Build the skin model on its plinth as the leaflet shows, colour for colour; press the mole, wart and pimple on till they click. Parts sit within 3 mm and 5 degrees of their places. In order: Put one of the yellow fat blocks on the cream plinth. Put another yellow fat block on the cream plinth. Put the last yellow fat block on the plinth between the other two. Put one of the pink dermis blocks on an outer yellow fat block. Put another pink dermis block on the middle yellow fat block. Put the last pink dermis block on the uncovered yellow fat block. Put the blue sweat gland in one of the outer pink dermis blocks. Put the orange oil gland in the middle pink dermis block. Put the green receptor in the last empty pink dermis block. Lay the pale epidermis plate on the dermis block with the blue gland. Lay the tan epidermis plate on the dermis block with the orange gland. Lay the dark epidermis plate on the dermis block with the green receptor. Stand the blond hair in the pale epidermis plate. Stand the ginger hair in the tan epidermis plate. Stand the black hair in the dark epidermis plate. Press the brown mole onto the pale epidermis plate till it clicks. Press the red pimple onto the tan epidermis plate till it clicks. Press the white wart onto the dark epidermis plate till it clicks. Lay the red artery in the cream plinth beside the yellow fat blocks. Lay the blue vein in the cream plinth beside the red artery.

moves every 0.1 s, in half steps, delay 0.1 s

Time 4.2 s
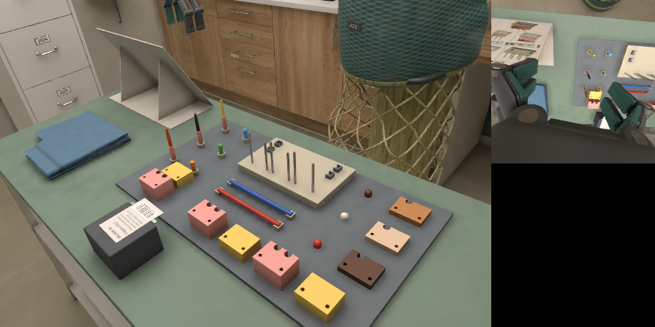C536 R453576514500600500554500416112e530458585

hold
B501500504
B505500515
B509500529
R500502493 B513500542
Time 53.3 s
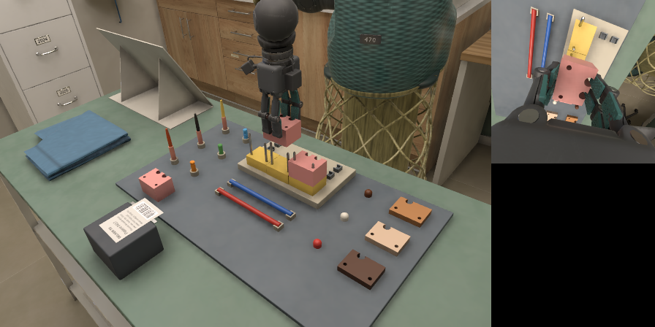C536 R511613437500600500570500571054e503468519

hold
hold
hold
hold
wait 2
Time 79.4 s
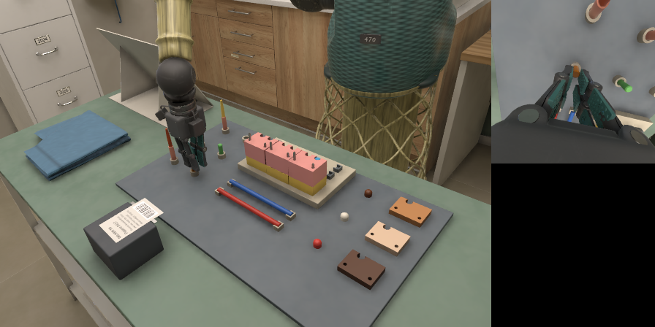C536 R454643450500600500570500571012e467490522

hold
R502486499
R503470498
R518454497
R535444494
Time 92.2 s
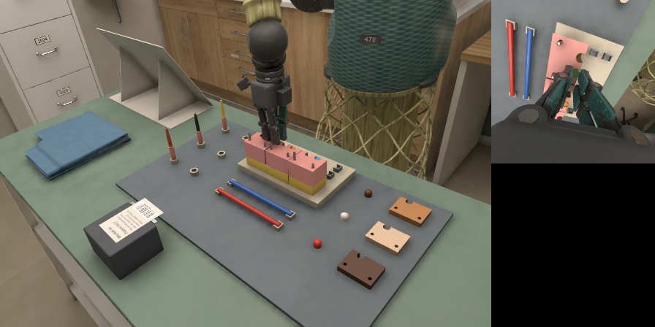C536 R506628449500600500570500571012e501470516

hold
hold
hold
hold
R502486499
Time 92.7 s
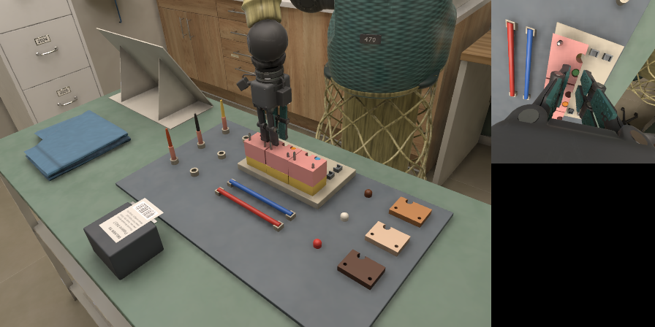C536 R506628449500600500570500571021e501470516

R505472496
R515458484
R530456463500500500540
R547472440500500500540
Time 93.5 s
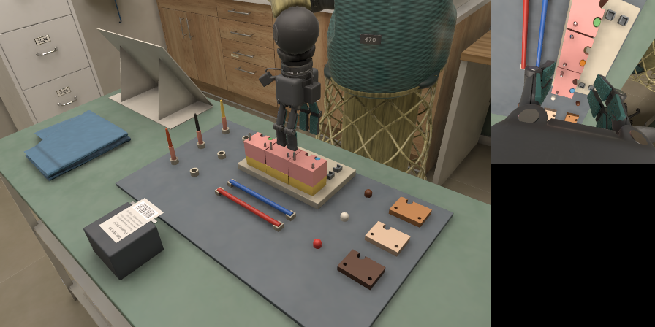C536 R521618430500600500570500571069e509470510

R565516417
R563528418
R562536419
R563542421
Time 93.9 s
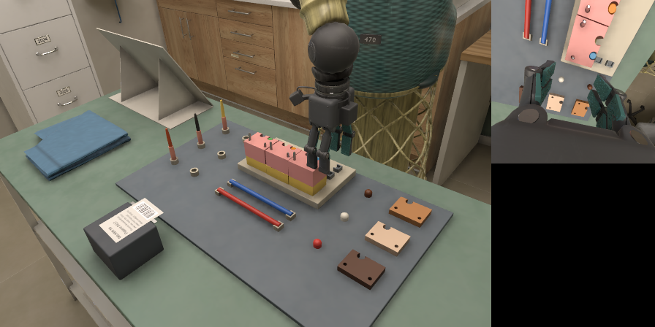C536 R535623411500600500570500571069e518478496

R563544423
R558546424
R555544427
R548538434
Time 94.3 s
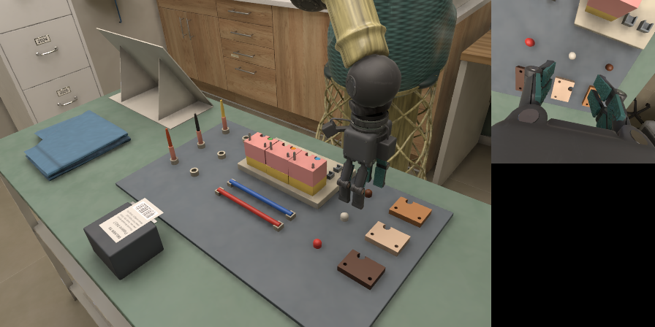C536 R549633394500600501570500571069e528491481

R541534445
R532534459
R520534473
R509528486e498526484
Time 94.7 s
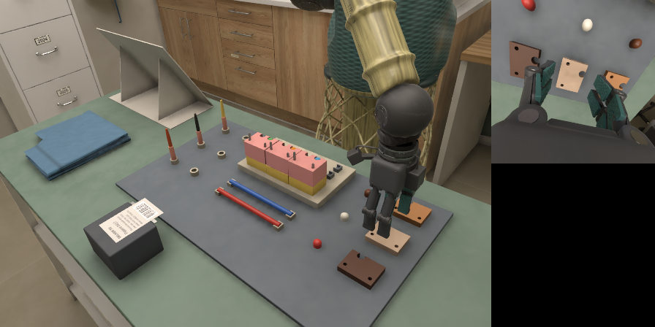C536 R557640383500600500570500571069e534503471

R502520496e486518491
R498510501e489510496
R500504500500500500500e496504498
hold
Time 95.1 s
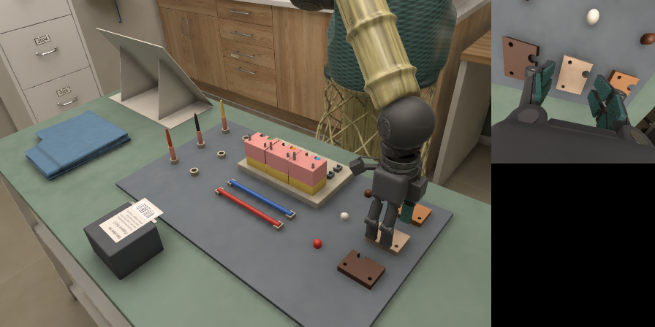C536 R558644382500600500570500571069e533507469

hold
hold
R500498503
hold
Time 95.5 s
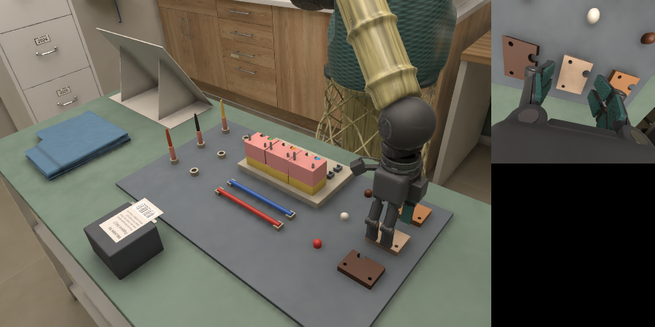C536 R558644382500600500570500571069e533507468

hold
R500506500
R498512501
R498520501
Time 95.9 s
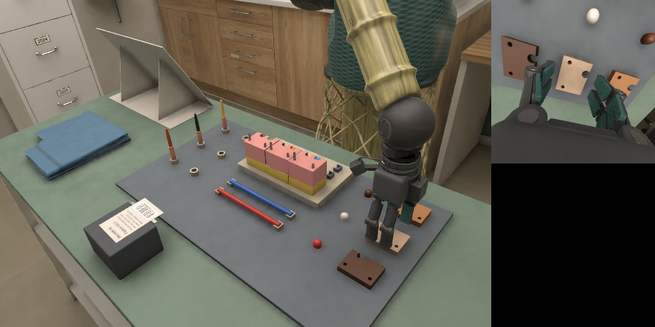C536 R558645382500600500570500571069e533507468

R500526500
R500522500
R500514500
R500506500
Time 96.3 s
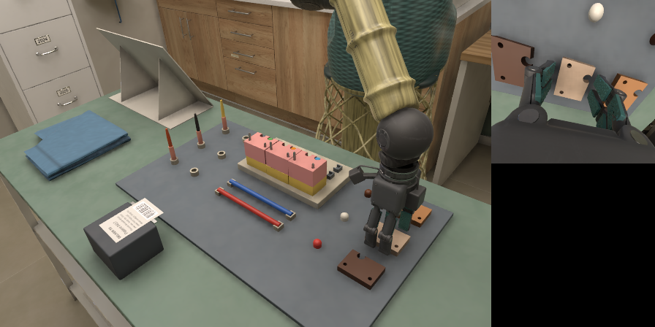C536 R558650382500600500570500571069e533510467

hold
hold
R498500501500502500475
hold
hold
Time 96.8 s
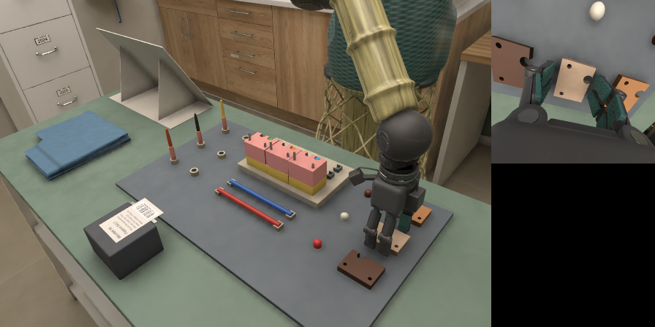C536 R557650382500600500571500571068e533511466

hold
hold
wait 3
R501486502
R498472504
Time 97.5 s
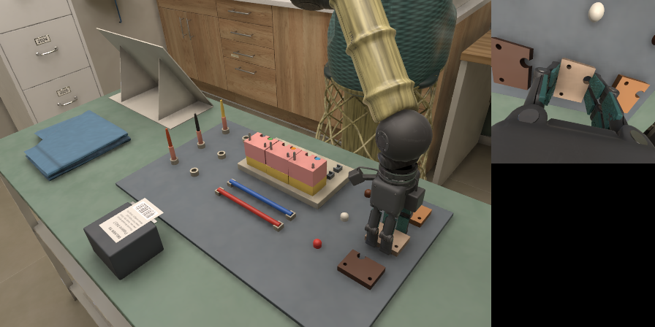C536 R557650382500600500571500571053e533511466

R484458519
R470450537
R458444554
R449444565
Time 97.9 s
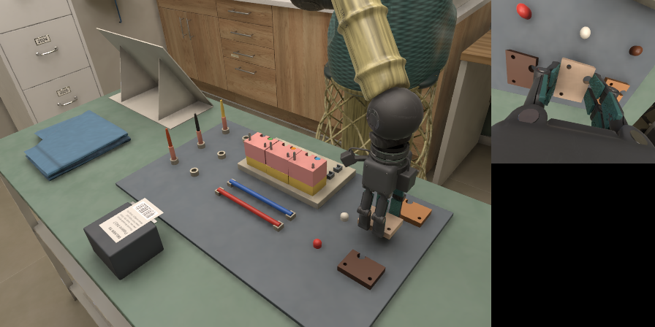C536 R552639390500600499571500571053e529499474

R447442567
R446442568
R444444569
R443446570
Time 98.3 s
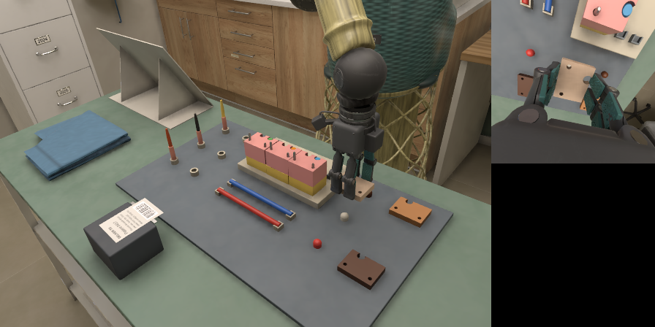C536 R540627405500600499571501571053e521485488

R443450567
R446456565
R453466557
R461476549
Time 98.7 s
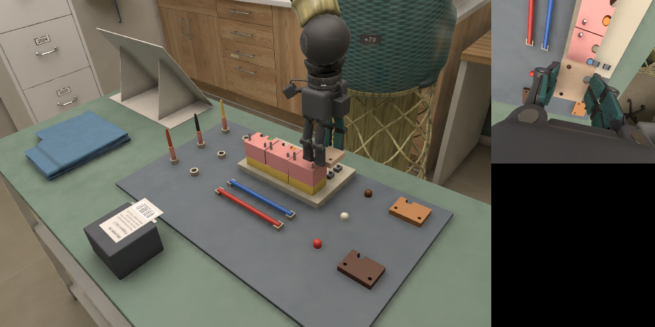C536 R529618417500600499571500571053e514476500

R470492537
R479504526500498500500
R488514514
R496516505
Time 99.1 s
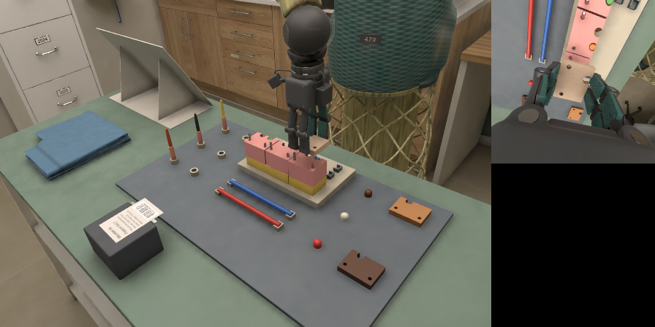C536 R524617425500600499570500571053e509472507

R500510500
hold
hold
hold
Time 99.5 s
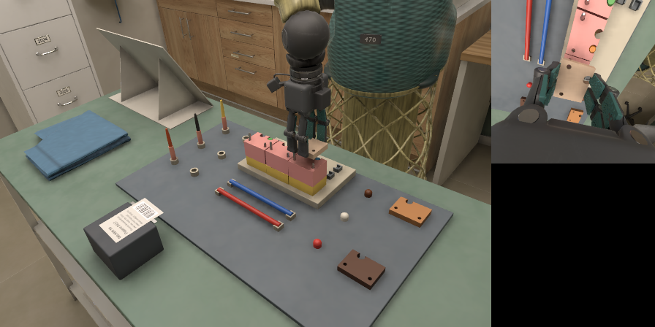C536 R523619425500600500570500571053e509473506

hold
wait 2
R498504501501502502500
R498510501
R501516502
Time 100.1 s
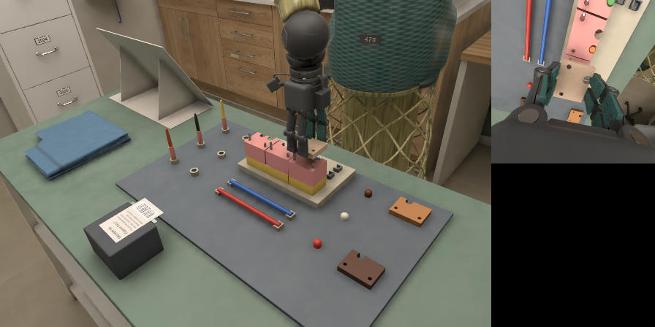C536 R523620425500600500571500571053e510474505

R501516502
R500516500
R502516499
R500516500
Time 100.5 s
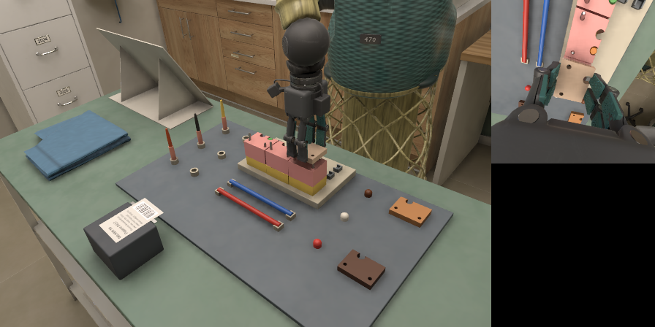C536 R523623425500600500571500571053e510475503

R500516500
R501514502
R500510500
R500504500
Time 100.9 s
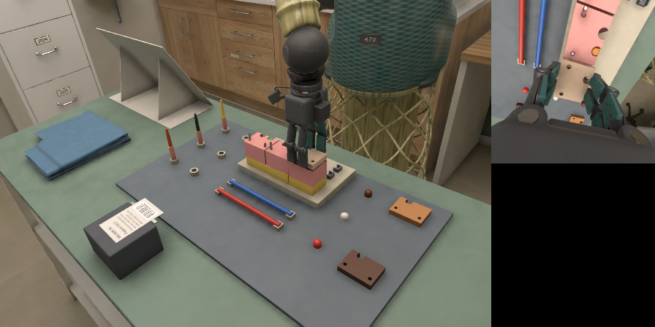C536 R523626425500600500571500571053e510477501

hold
hold
hold
hold
R500500500502500499510
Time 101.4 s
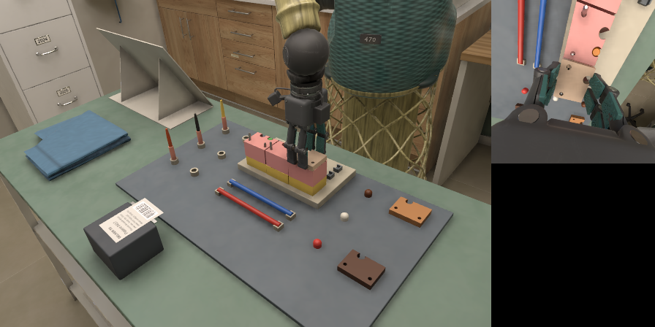C536 R523627425500600500571500571053e510477501

hold
hold
hold
hold
hold
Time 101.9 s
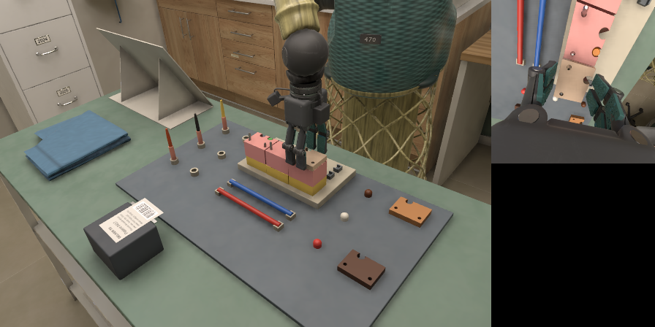C536 R523627425500600501571499571063e510477501

R502488499
R504476499500500500506
R521470492
R543474481
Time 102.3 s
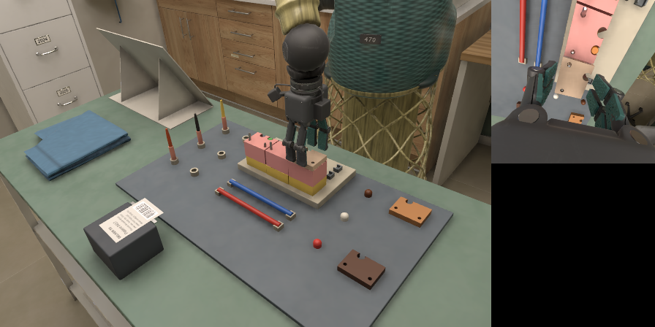C536 R524624425500600501571499571069e510476502

R566488468
R583502461
R591516457e555522457
R591528457e556528451
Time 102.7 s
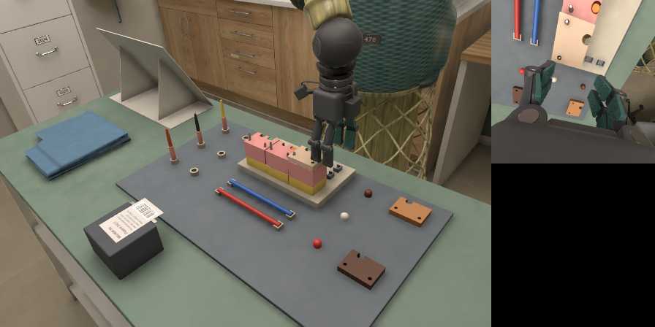C536 R539622417500600501571499571070e518476498

R586538458e556534448
R586544458497500500500e557538450
R583546461
R580542463
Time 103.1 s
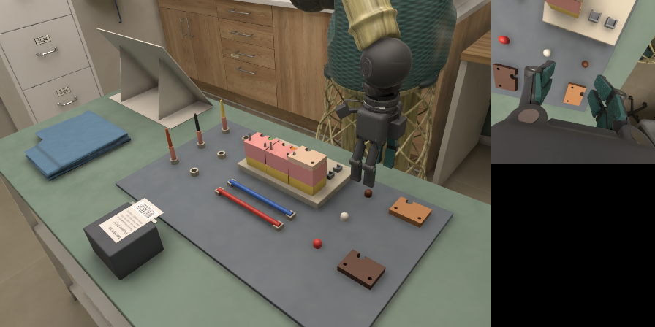C536 R558631408500600501571500571070e531484487

R570536467
R560532473e528536467
R543532481e500538470
R529534486499498498500e485536474
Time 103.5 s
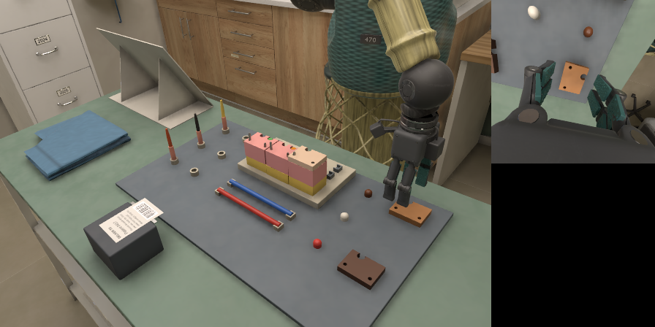C536 R573639401500600500571500571070e541492478

R514530492e483530480
R506520498e486518488
R501508502e491508494
R498502501e494502499
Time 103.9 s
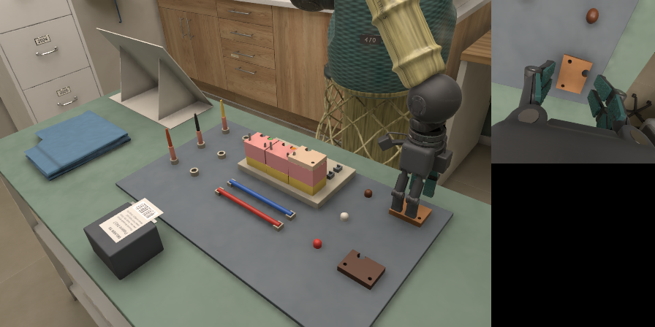C536 R576644400500600500570500571070e538499473

Re497500500
hold
hold
hold
R500504500
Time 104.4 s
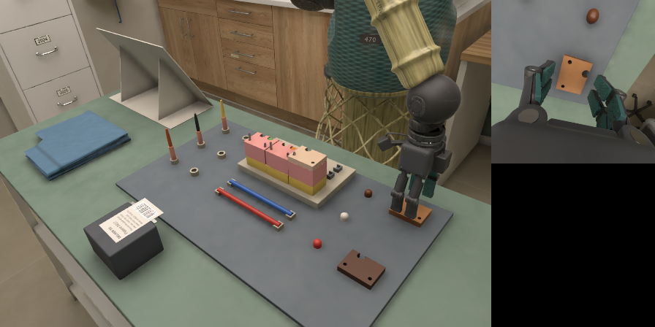C536 R575644400500600500570500571070e538499473

R498512501
R498522501
R500526500
R502522499e497516490
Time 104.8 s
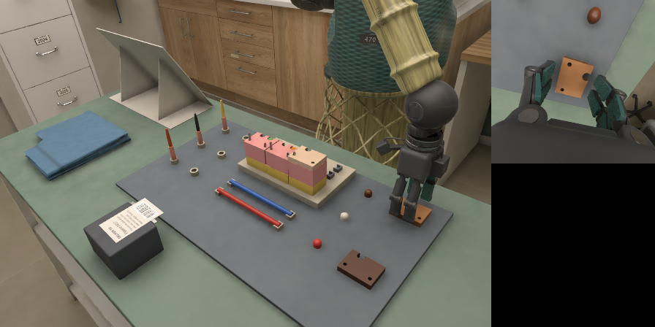C536 R575648400500600500570500571069e538501472

R500514500e490514493
R500508500e492508496
R500502500e497502500
R500498500498500501500
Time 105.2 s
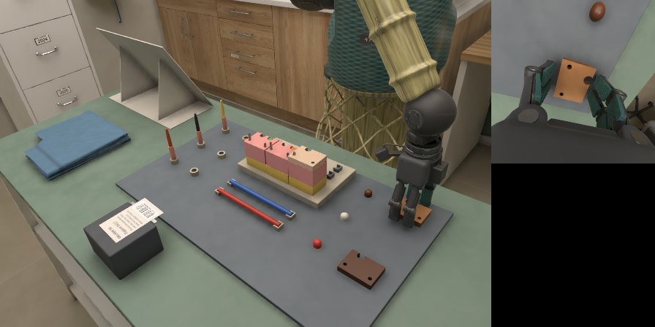C536 R575651400501600500570500571070e537504470

R500498500498500501474
hold
hold
hold
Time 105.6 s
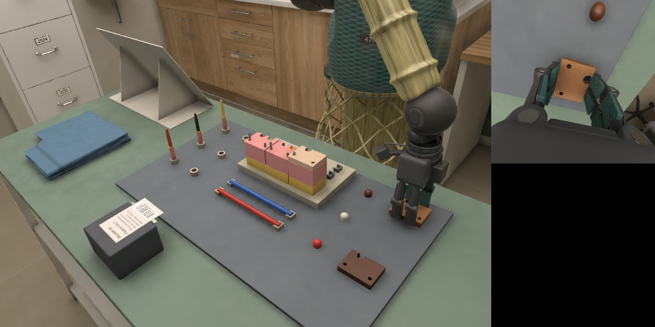C536 R575651400500600499570501571053e537503470

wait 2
R500488500
R497474502
R481460512
R462450523
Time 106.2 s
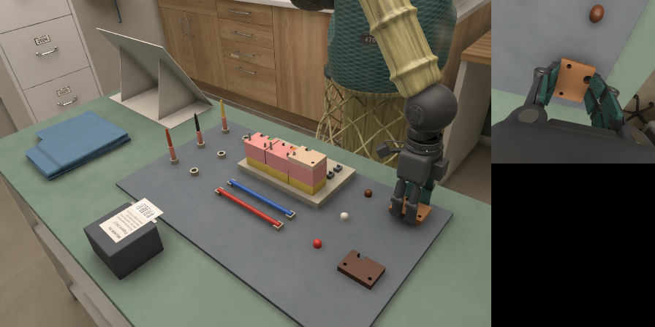C536 R575648400500600499570501571053e537501472

R444442532
R434440539e437452549
R431440541e435454553
R428440541
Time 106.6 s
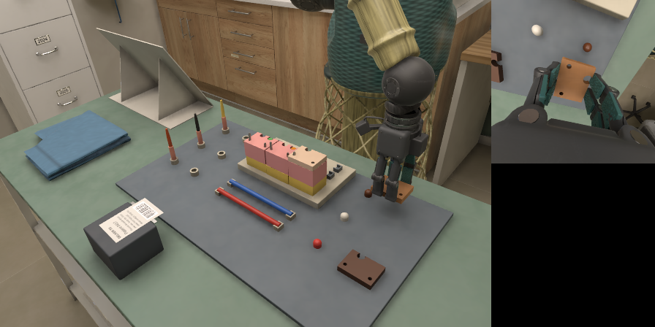C536 R562634407500600499570501571053e524488484

R427442542
R425446543
R421454544503500500500
R417464547
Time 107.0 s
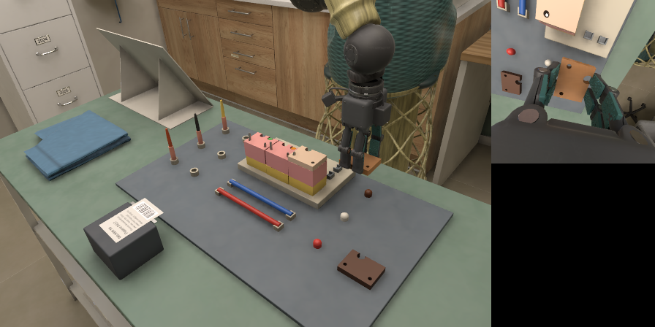C536 R548624416500600499570501571053e515481495

R414476549
R414482549
R416486548
R422488546e447490552
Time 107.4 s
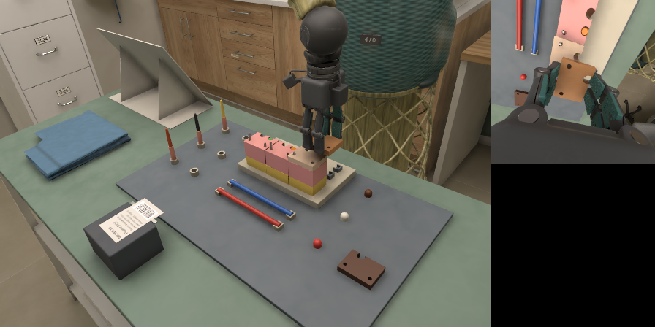C536 R529617426500600499570500571053e502475508

R433490537
R446492531
R461502521
R475514516
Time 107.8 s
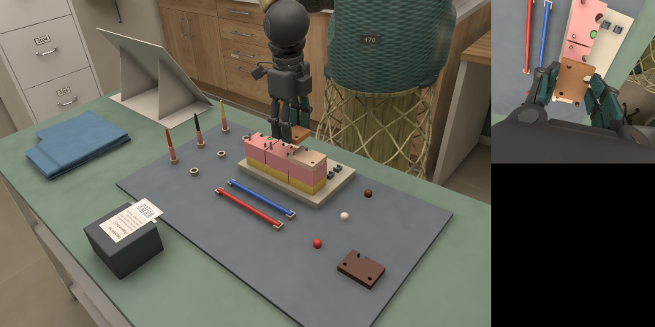C536 R514615435500600500570500571053e492474518

R486518508
R494516502
R500510500
hold
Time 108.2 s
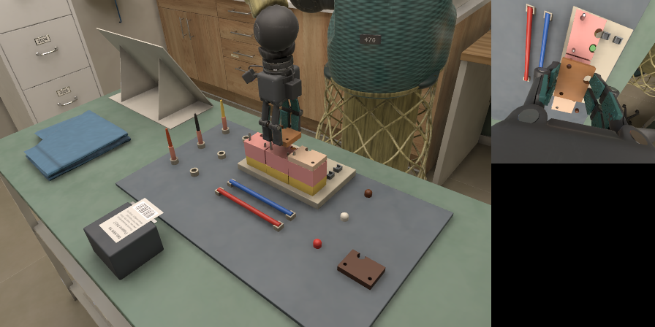C536 R510619437500600500570500571053e490475518

hold
hold
hold
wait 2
R501504502
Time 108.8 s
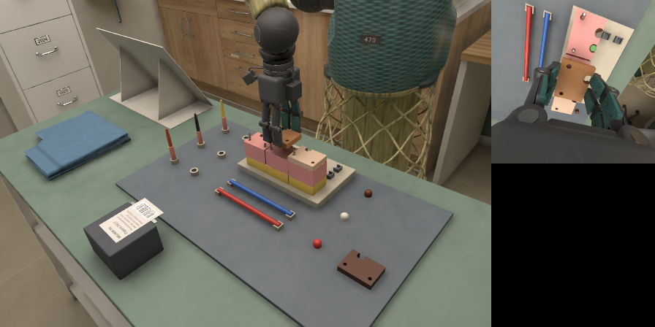C536 R510619437500600500570500571053e490475518

R500510503
R500514503
R500514500
R502514499
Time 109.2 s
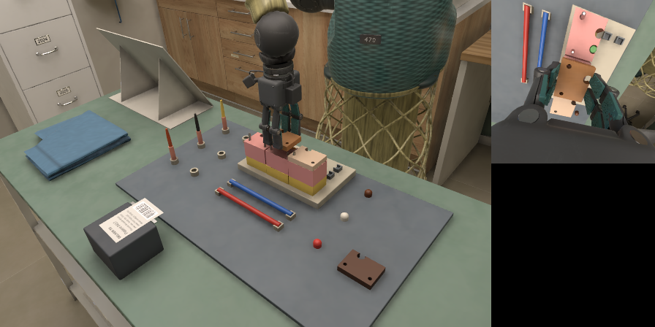C536 R510622438500600500570500571053e490475517

R502516499
R501516502
R501516502
R500514500
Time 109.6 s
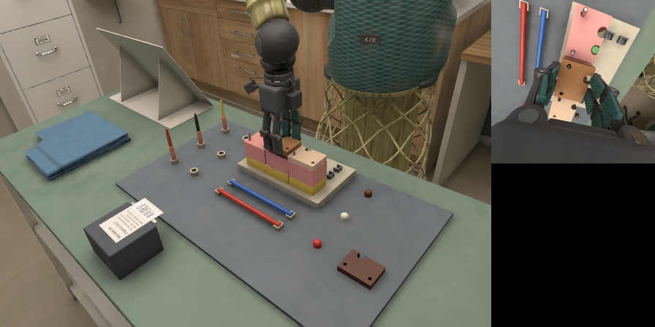C536 R510625438500600500570500571053e491477515

R500510500
R500504500
hold
hold
hold
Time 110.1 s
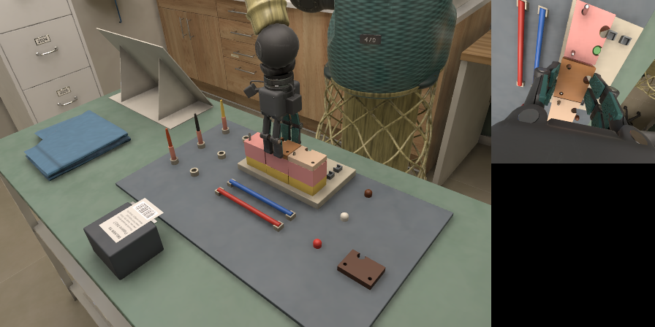C536 R510627438500600500570500571053e491478513

hold
R500500500500502500510
hold
hold
hold
